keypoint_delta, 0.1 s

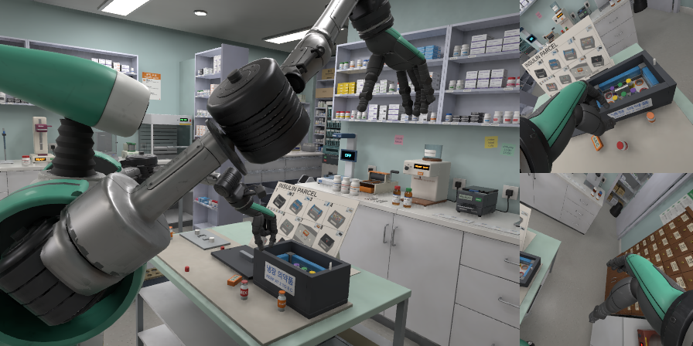R 238 -33 669, -1 100 0, 93 1 38, 96, tips 15 -12 123, 21 106 124, 4 106 125, -13 107 122, -28 104 102. L 32 352 967, 13 99 -7, -71 4 -70, 11, tips 15 -28 125, 15 -65 125, 7 -43 74, -10 -40 66, -21 -39 60. Base. Camera 523, 1 15 99, 100 -4 0

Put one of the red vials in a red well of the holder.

R500500500 L462521500488499491506499483t500500500i500500500m500500500r500500499l499500500 B500500500
